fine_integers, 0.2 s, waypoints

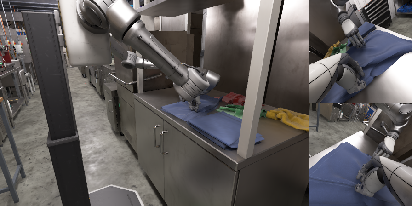R 621 -62 887, 0 0 -100, 4 100 0, 13, tips 16 36 134, 25 65 135, 6 65 135, -11 66 131. L 671 135 886, 0 0 -100, -14 99 0, 13, tips 16 -36 135, 25 -65 135, 6 -65 136, -11 -66 132. Base. Camera -52 -858 1280, 42 85 -32, 89 -45 -2
62076,-6154,88746,644,31389,25,1321,1611,3583,13428,2511,6511,13500,650,6538,13528,-1140,6592,13137,67122,13485,88572,2226,-31334,59,1281,1615,-3619,13453,2477,-6497,13524,621,-6541,13555,-1119,-6607,13169,0,0,0

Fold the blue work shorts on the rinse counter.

62104,-6149,88812,645,31386,27,1343,1592,3566,13432,2487,6495,13550,650,6541,13539,-1143,6615,13136,67155,13508,88350,2233,-31335,59,1239,1615,-3675,13452,2473,-6409,13568,618,-6472,13573,-1116,-6613,13167,-6,-8,-4
